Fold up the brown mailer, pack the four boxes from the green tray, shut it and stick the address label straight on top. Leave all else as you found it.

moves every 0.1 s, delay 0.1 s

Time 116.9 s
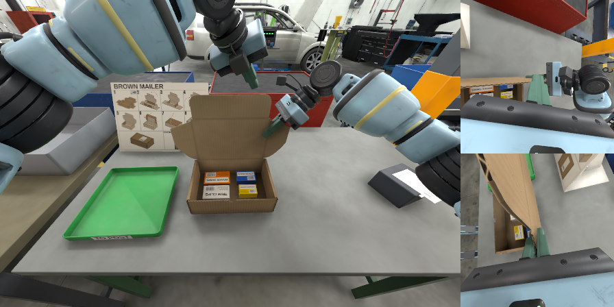C541 R528570355436577499497499600003e601546290 L518533357546578543589459481000e432518294 E500541

R501500490511500500500 L511519474e491503500
R500500494 L505512467e486498498
R499500498502499500500 L502512465e485499498
R499499500 L501520468
L500527473499501500500
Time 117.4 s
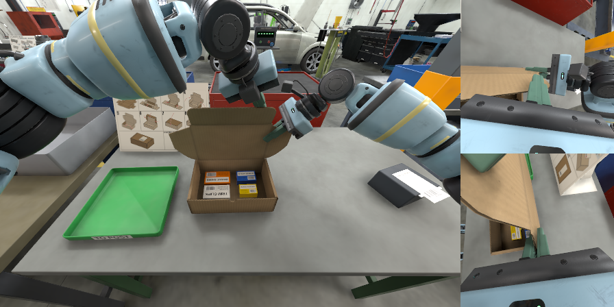C541 R528571350435576510497484599003e609548285 L522543344545578544589459481000e427520295 E500541

L495534482
L489537492
R501499502 L482538502
L479535511e483516499
L480530520
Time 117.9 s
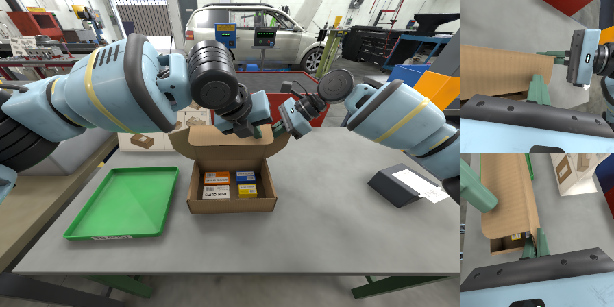C541 R528571350435576510497484599003e609548285 L518559336547577543588458480000e419529295 E500541

L483524523
L489515516
hold
L498502503
L496499496
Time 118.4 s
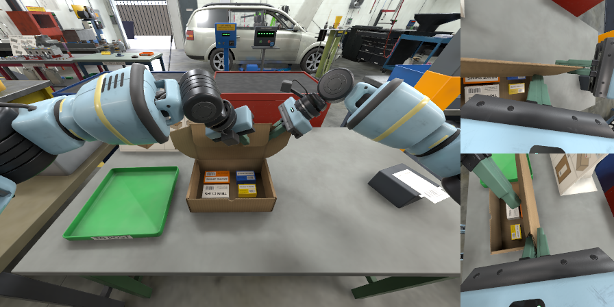C541 R528571351436576510498485599003e608548285 L513568343546578542589458480000e415533295 E500541

L489492476500500501500
L479484461501503502540
L465480463504510504500e460488483
Re501499499 L453480474506517507500e454489477
L446480485507523509500e452493472
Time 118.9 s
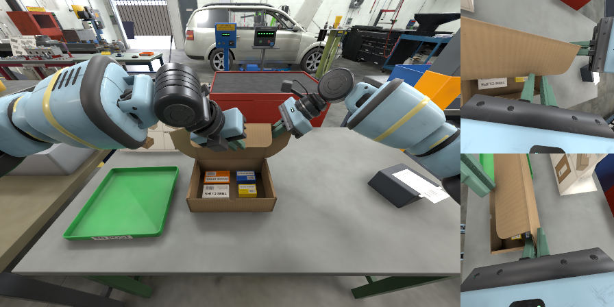C541 R528571351436576510498485599003e608548285 L504563330547578542588461473020e404531290 E500541

L445481491507526510500
L444480494508527510500
L446483498509527511500
L451488505509527511500
L457493511508527511500
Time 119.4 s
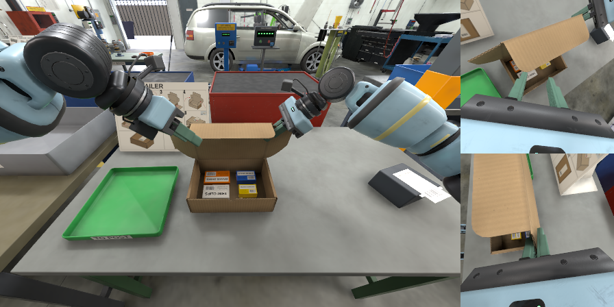C541 R528570350436576510497485599003e609548285 L475553324549581531571483432040e382530276 E500541

L462498516508527511500e493501493
L464500519508527510500
L465500519509528510500
L469505522509526510500
L482513530508521509500
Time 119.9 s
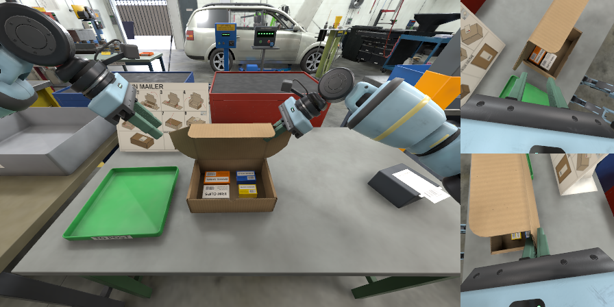C541 R528570351436576510497485599003e608548285 L454551333546587519529506405040e378532272 E500541

L496521534505515507500
L508527528503508504500
L515530518e512508511
L516530510
L512525506500500500460
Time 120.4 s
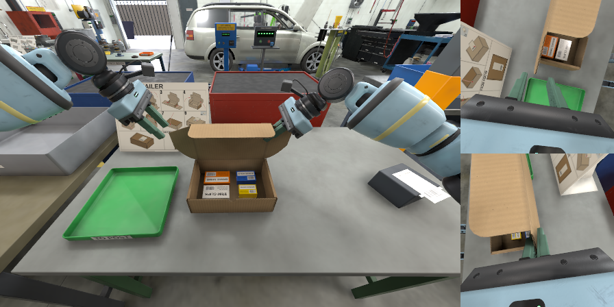C541 R528571351436576510497485599003e608548285 L453563347542590516505515401040e385536279 E500541

L507515502
hold
hold
hold
hold
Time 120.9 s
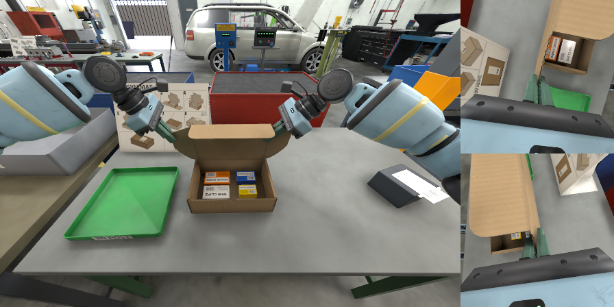C541 R528571351436576510497485599003e608548285 L456570348542590516505515401002e387539281 E500541

hold
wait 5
B499498500
B498495500
B496490500
B494486500
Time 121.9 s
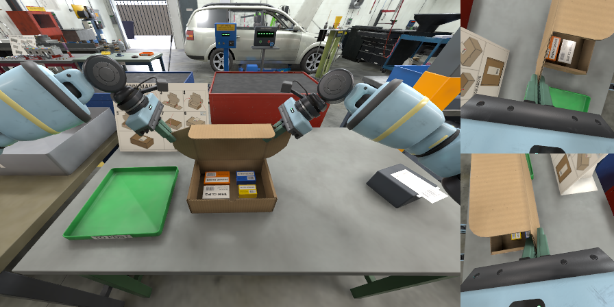C541 R528571351436576510497485599003e608548285 L456570348542590516505515401002e387539281 E500541

B492481500
B490477501
B488474501
B487471500
B486468500
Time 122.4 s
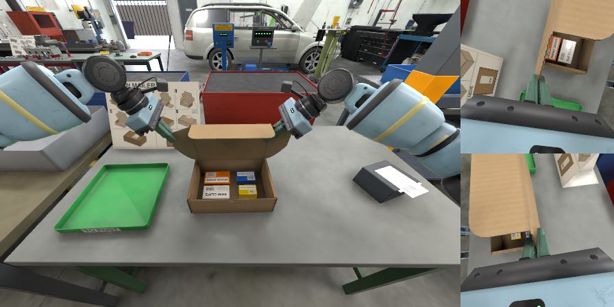C541 R528571351436576510497485599003e607548286 L456570348542590516505515401002e385539282 E500541

B486465501
B485463501
B484462500
B483462500
B484463501
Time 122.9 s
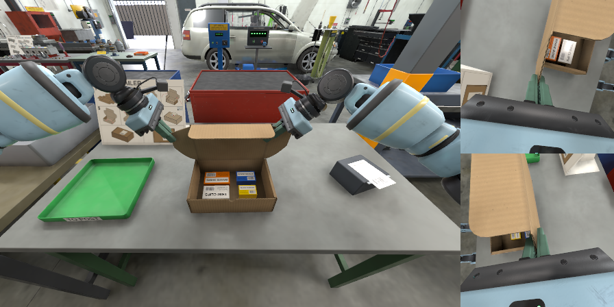C541 R528571351435576510497485599003e606548286 L456570348541590516505515401002e385539282 E500541

B484463501
B485464501
B485466500
B486467500
B487470500
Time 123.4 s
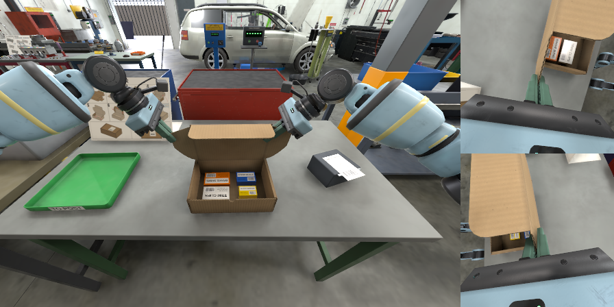C541 R528571351435576510497485599003e607548286 L456570348541590516505515401002e385539282 E500541

B489474501
B490477501
B492481501
B494485500
B496490500
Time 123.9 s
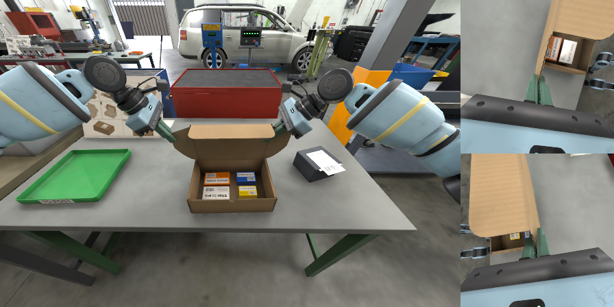C541 R528571351435576510497485599003e608548286 L456570348541590516505515401002e386539282 E500541

B498495500
hold
hold
hold
hold
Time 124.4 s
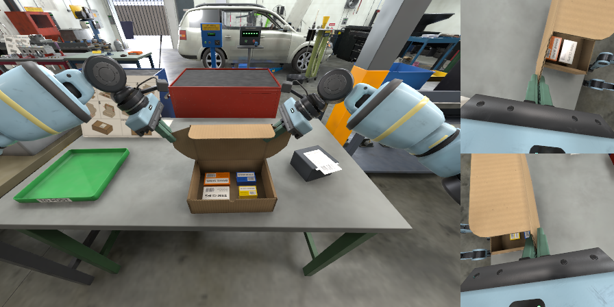C541 R528571351436576510497485599003e609548285 L456570348542590516505515401002e387539281 E500541

hold
R500500500500500500516
hold
hold
hold
R508499500500500497500
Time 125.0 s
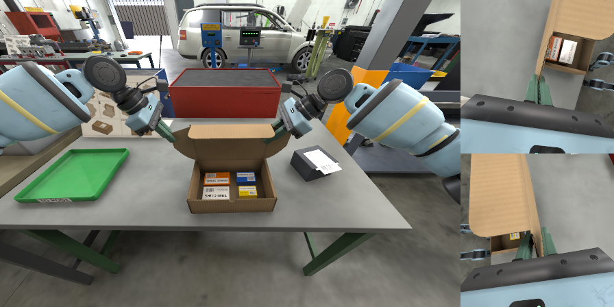C541 R528571351436576510497485599019e608548285 L456570348542590516505515401002e387539281 E500541

R524498501500502490500
R537497502501503485500
R542497502501503483500
R534498501501502485481
R518499500500501492500
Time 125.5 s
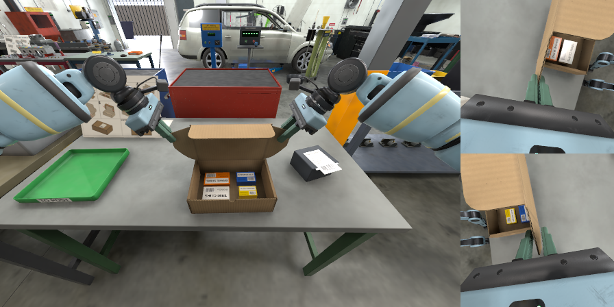C541 R542570351451586512498485599019e611543283 L456570348542590516505515401002e387539281 E500541

hold
R501500501
hold
hold
R500499502 L499499502
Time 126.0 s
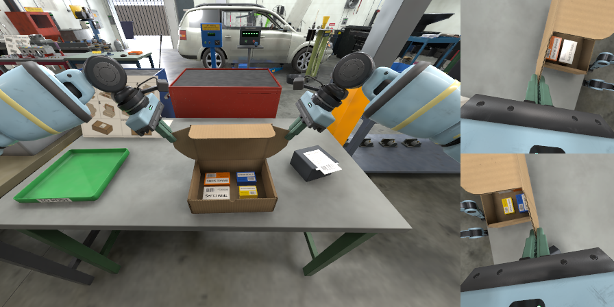C541 R546570351457589512497485599002e612541283 L456570348541590516505515401002e387539281 E500541

R500498506 L499498505
R500498511e492494506 L499498511
R500499517 L499499517
R500499521 L499499521
R500500523 L499499523
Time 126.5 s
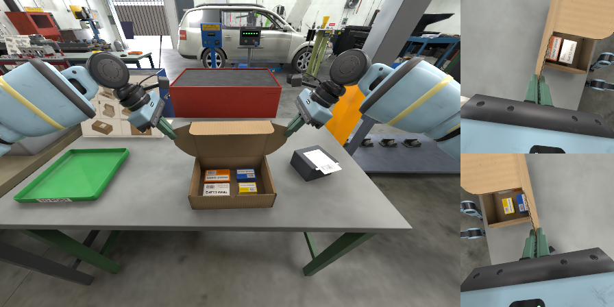C541 R546569356457590512497485599002e608540285 L456569352541590515504515401002e390539283 E500541

R500500522 L499500522
R500501519 L499501518
R500502511501506500500 L500501511501495499500
R500502499501516502500 L501502500501486498500
R499502489500526503500e528503485 L503502489501476496500e477500485
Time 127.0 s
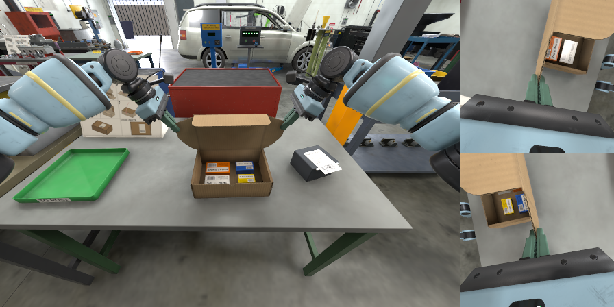C541 R546569366457589514501485599002e600539290 L456570362541590516507515401002e397539288 E500541

R496502484500532504500e530500482 L505502483500469495500e474498482
R493503482500534505500 L507503482500467494500
R491504482500535505500 L510504483501466494500
R489504483501534505500 L512504484501466494500
R487504484502533506500 L513504484502467494500
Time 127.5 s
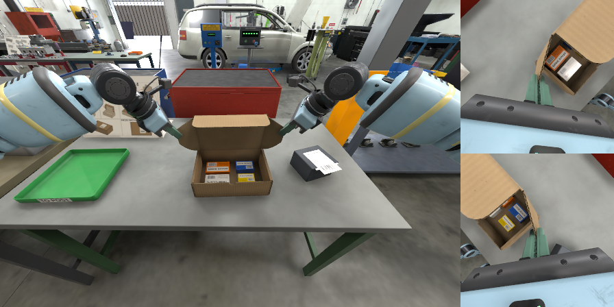C541 R543571358464585538555486583002e614541282 L459572355534585540559514420002e386539281 E500541

R486504485502532506500 L515504486503468494500
R485505487502532506500e492497506 L516505488503468493500e512497509
R484505489504531507500e486497510 L517506490504469493500
R483506489505530507500 L517507490506470493500
R483508490507528508500 L517508491507473492500
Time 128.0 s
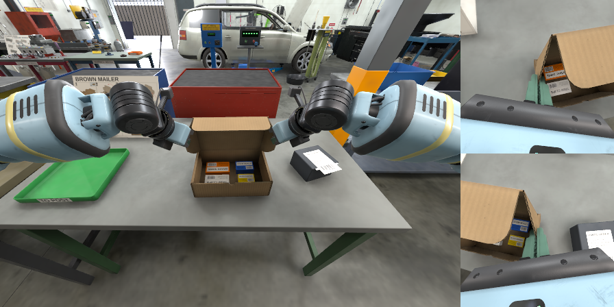C541 R536574351484579560593492535002e613540282 L466574348513579560595508469002e390538283 E500541

R485509491509524508500 L516509491510476492500
R487511491511519507500 L513511491511480493500
R491513490512514506500 L510513491513486495500
R494516490514508504500 L506516491515493497500
R497518490516503502500e499517500 L503518491516498499500e504516501
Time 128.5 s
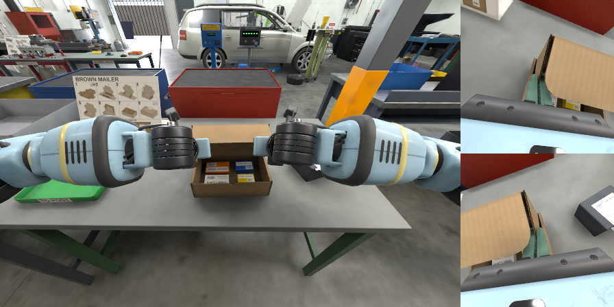C541 R530578346502564577600504494002e604546288 L473578343494564576599496511002e400544290 E500541

R498520491517500500500 L502520491517500500500e502517500
R500521492517498499500 L501520492518501501500e504519500
R501521494516498498500 L500520494517503502500
R501519495515497497500 L499519495515504504500
R501514497510497497500 L499513497510503503500
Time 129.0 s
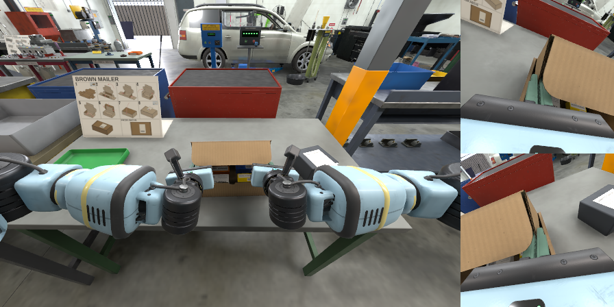C541 R530587341502535594600508495002e605557286 L473588339493535593599493510002e402553290 E500541

R500508499 L500507498504502502500
L501503500501501501515
R499503500499500499500
hold
hold
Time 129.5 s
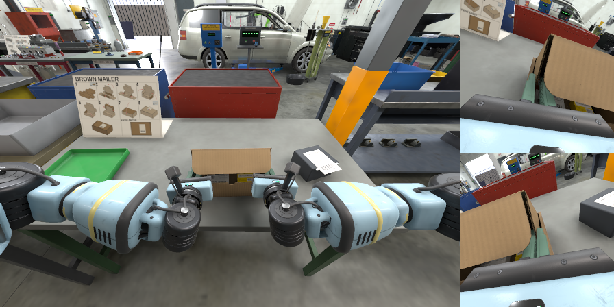C541 R530590340501525597600506498002e605561285 L473591338495525597600494507017e402557289 E500541

R500502501 L500499496
L501498485
L501497475e503501501
L502497471e505502502
L498496475e501502500
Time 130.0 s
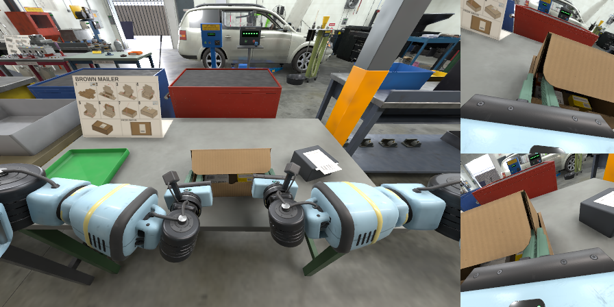C541 R530591340500525597600506498002e605561285 L473590332495526597600495507017e402558289 E500541

L489497481e492500496
L475496489499500500500e475493489
L459494496498502501500e453485475
L458488502495506504500e447472467
L475482508490513509500
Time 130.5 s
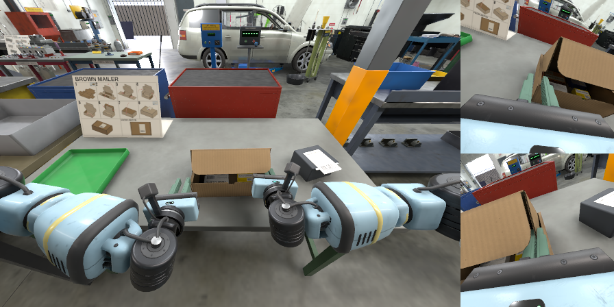C541 R530590340500525597600506498002e605561285 L463588323496527596600496505017e392555284 E500541

L491478510486518512500
L498475509484520513500
L499474509484520513500
L500475509484521512500
L501476509484520512500
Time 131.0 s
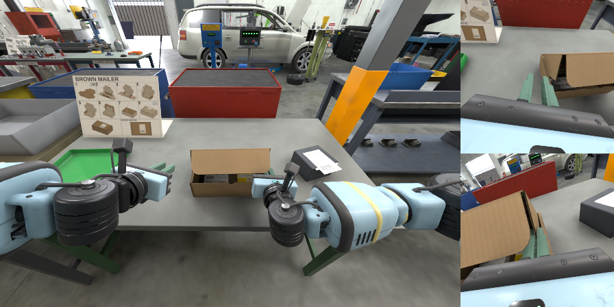C541 R530591340500525597600506498002e605561285 L456576327516550585595514474017e373534267 E500541

L500475509484520512500
L501476509484520512500
L501476509484520512500
L502477509484521513500
L507480507484521513500e524477517
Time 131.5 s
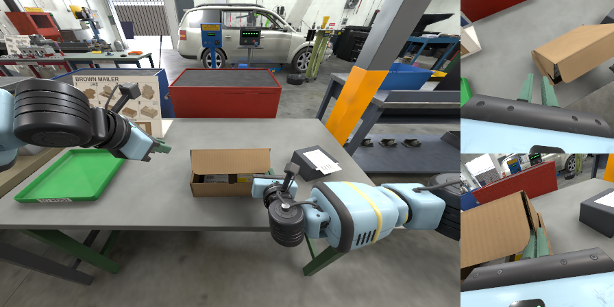C541 R530591340500525597600506498002e605561285 L456563332529576558575520437017e374519263 E500541

L514485505483521513500
L522489502484521513500
L530495501484521513540
L537500501485520513540
L543505501485519512540e562495533
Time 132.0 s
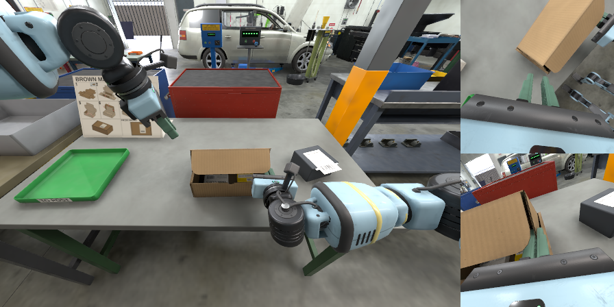C541 R530591340500525597600506498002e605561285 L465555335523595521540510409024e392510277 E500541

L549511500486517511540e568499530
L553515500488516510540e572505526
L554516501489516510533e576511520
L546514501490513508500e570513513
L525508500495507504500e538508505
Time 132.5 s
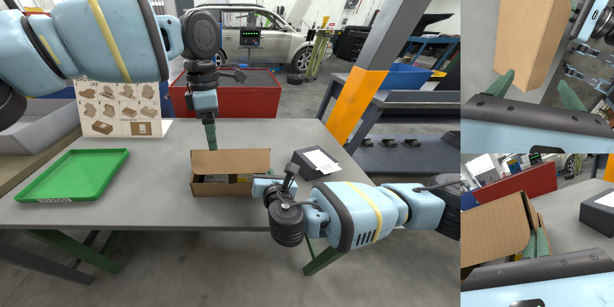C541 R530591340500525597600506498002e605561285 L491560335505599491508491401096e430511292 E500541

L506502501499502501500e512503502
hold
hold
hold
L499516504
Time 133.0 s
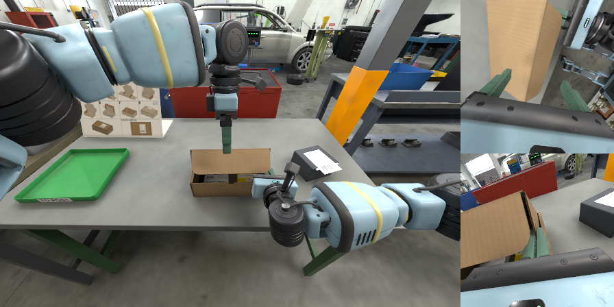C541 R530591340500525597600506498002e605561285 L498562335500599486502486401100e440513293 E500541

L498532508
L498537510
R500502501499500500515 L498532510
L499528510e505513504
R500502499 L500524509
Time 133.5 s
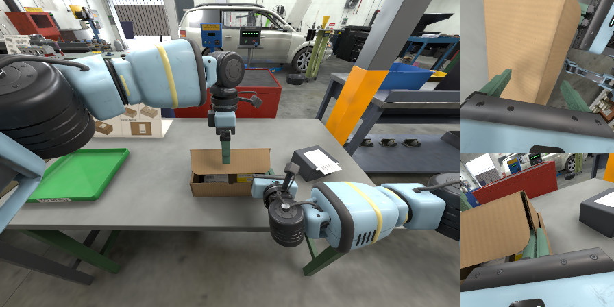C541 R530591340500525597600506498003e605561285 L497576339500599486502486401100e439521296 E500541

R500498489 L500514505
R501497479e500500500
R501496473e499501500
R502496473e500503499
R508497479e507501496
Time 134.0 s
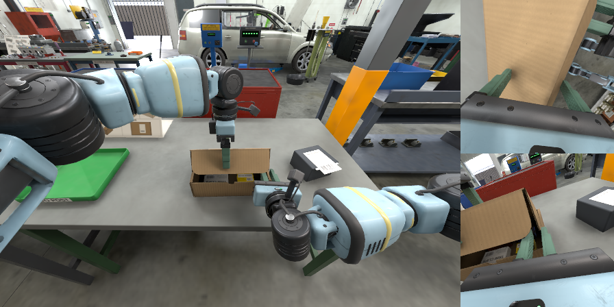C541 R530590332500526597600506498017e605561285 L497582341500599486502486401100e441524296 E500541

R519497487500500499513e518496490 L499503501501499500500
R537496495500499497500e538488476 L499506502506499501500
R549495501501498494500e550482464 L499510503511500501496
R547496502503494485500e547479461 L500511502515500501500
R538498502504490477500e538479463 L500510501516500500492
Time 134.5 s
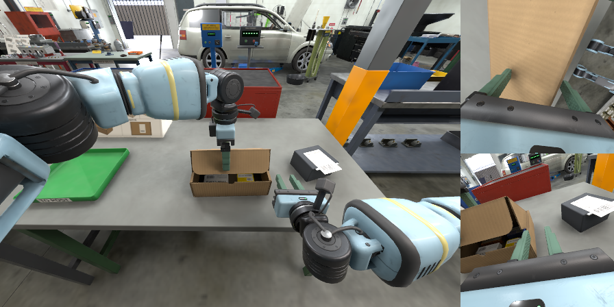C541 R544588326500525597600501500030e620557275 L497584342500600495503495400098e438522296 E500541

R532499503504489473500e533481464 L500510501515500500500
R529499503504488472500e526484464 L500510500514500500492
R528499502504488473500e524486462 L500509499512500500500
R528499502504489473500e523492459 L500509496509500500493
R528500502504489473500e520497457 L500508495
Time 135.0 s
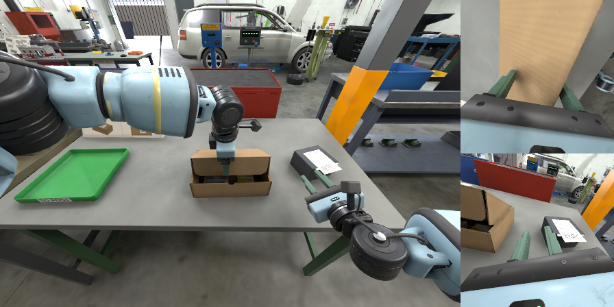C541 R562587327490520598587455518030e637547255 L497589342499597523503523403083e431518294 E500541

R528500502505488473500e517500455 L500507493498500500500
R528499502505488473500 L500507492493500500500
R528499503504488472500 L500507490491500500500
R527499503504488472500 L500507486489500500500
R528499502504488473500 L500507484488500500521
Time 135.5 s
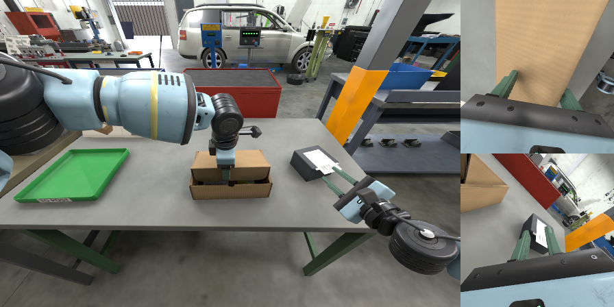C541 R577586328480520596549417527030e645546232 L497591339500598522503522402077e431518294 E500541

R528500502504489473500 L500509486489500500500
R526503504504489474500 L500512489491500500526
R518516511504491478500 L500510495493500500500
R510529517503493484500 L500511497
R503523513501496492500 L500512498
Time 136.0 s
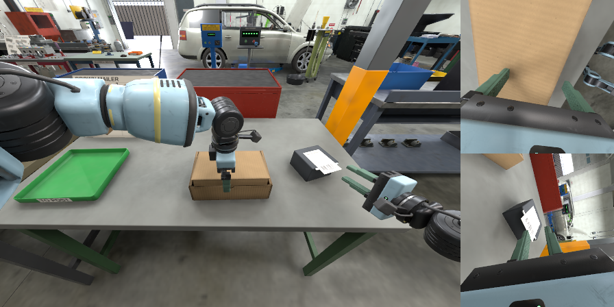C541 R591589331471524593499403525030e647546221 L497595333500600508503508400107e431522296 E500541

R501509505 L500512499498500500500
L500508499e503503501
hold
hold
hold
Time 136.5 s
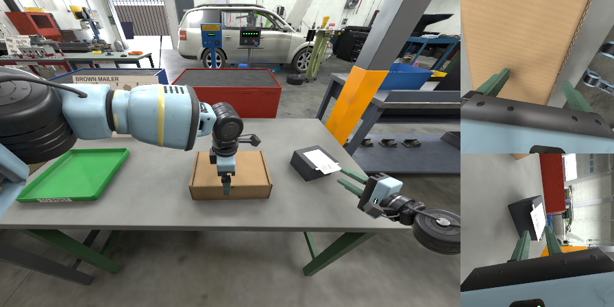C541 R592595334470526592492403524030e647547226 L497598333500600508503508400107e431523296 E500541

hold
R497504511500500500492 L499485501
R494508522 L497467505
R493508524500500500493 L492458516498500499500e496484495
R494506518500500500492 L488463524499500498500e496489496
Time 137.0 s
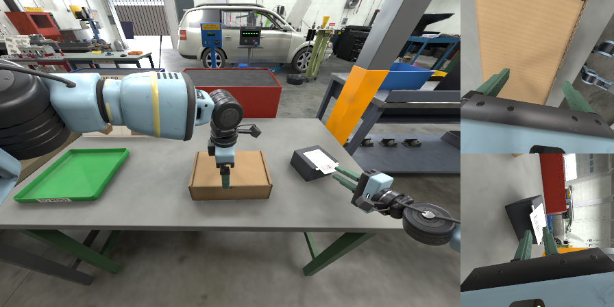C541 R590597339469526592492403524019e646547231 L496589334500600506503506400107e430520295 E500541

R497503510 L485465529500500497500e497491497
R499501504500500500494 L484468531501500498500
L484467531501500498500
R500500499500500500497 L486471528501501498500
L491482518
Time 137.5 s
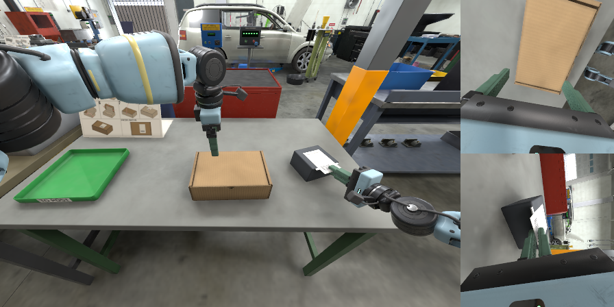C541 R589598343469525592492403524002e644547237 L488571350504600507503506400107e430516294 E500541

R500504499 L497494507
hold
hold
R502499494
R504492488
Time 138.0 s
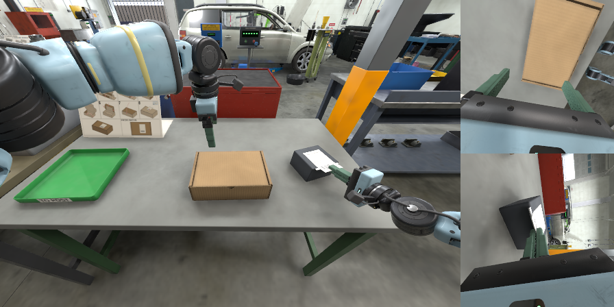C541 R589597343469524592492403523000e644547237 L487568353505600507502507400107e431516294 E500541

R506480483
R505469484
R496462490499501500500
R488458495
R471469497500503500500
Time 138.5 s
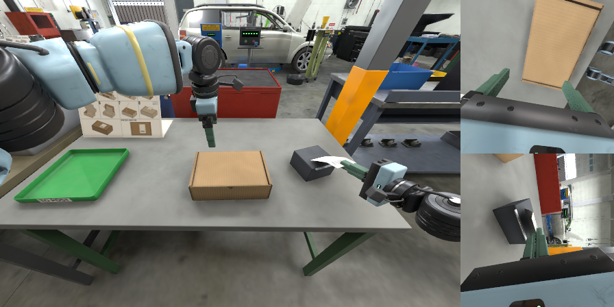C541 R589583337470526592492403525000e646545226 L487568353505600507502507400107e431516294 E500541

R453488499500505500500
R441498501500505500500e486491558
R439501502500505500500e478490567
R439500501500506500500e469491572
R439500500500506500500e459494573
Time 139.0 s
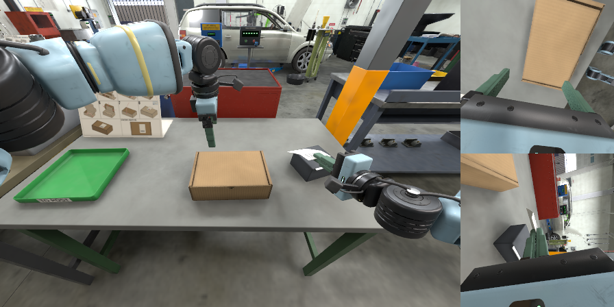C541 R562577337478526594494403525000e641541246 L487568353505600507502507400107e431516294 E500541

R441501501500506500500e451498569
R440501501500506500500e442501565
R439501501500506500500e438504558
R440500501500506500500e432506549
R440500501500506500500e431508540
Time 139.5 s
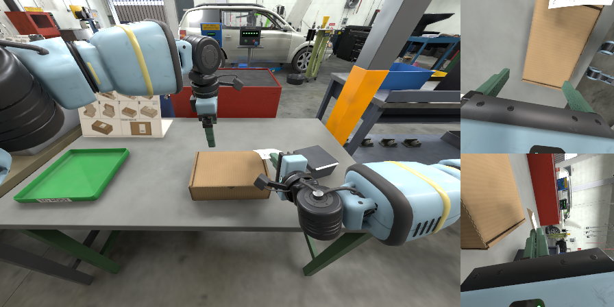C541 R530577337489526596497403525000e614540282 L487568353505600507502507400107e431516294 E500541

R440501501500505500500e430509531
R447505500500505500500e437509522
R456512499500504500500
R474511500500502500500
R490505500
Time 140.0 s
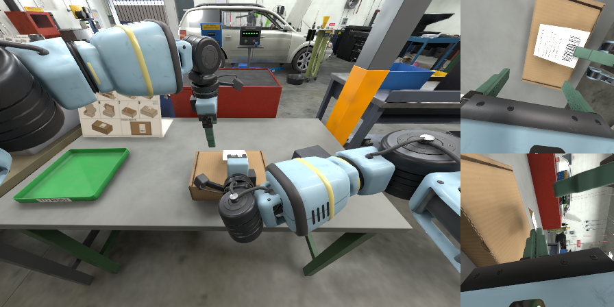C541 R503580337497526597499403526000e579546297 L487568353505600507502507400107e431516294 E500541

hold
hold
R497508498 L508512500499500498460
R495515496500501500500 L516524501499500496460
R496520495 L520529501498500496460e510516505
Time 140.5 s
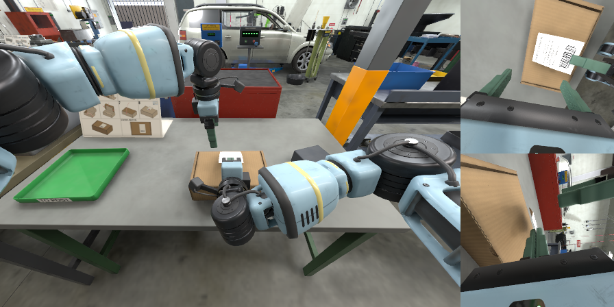C541 R501583337498526597499403526000e576548298 L489571353507600506502506400092e432517294 E500541

R499519495 L519528501499500496460e509514504
R500519494 L519528500499500495460e509516505
R500519495 L519528500499501495460
R500512497 L516527500499501496471
L512524500499500497500
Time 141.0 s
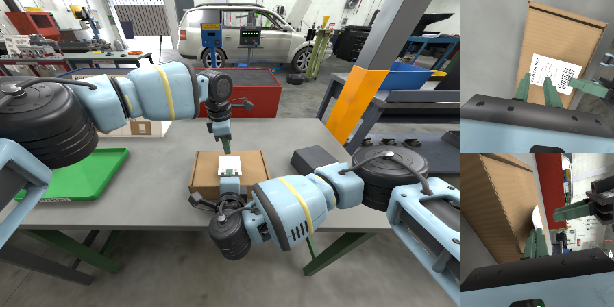C541 R500592334498525597499403525000e573555297 L499586354515599504502504400020e437526297 E500541

L507521500
L503518500500500499500
L501518500
L500516501
L500510500
